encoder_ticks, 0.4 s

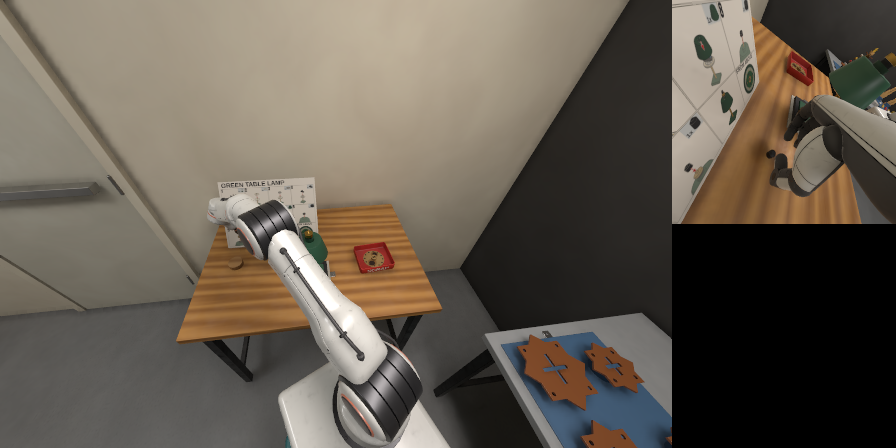R joints -14 56 65 -58 107 109, 673 45 43, -1 1 -100, -53 -85 0, 15, tips 24 41 155, 24 93 156, 9 62 105, -14 57 94, -30 55 85. Torso joints 485. Camera 15 117 797, 64 -36 -68, -49 -87 0
1889,2683,2786,1386,3267,3288,15,24,41,155,24,93,156,9,62,105,-14,57,94,-30,55,85,485

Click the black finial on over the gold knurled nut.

1890,2689,2787,1395,3254,3294,15,24,41,154,24,93,156,8,62,105,-14,57,94,-29,56,85,485
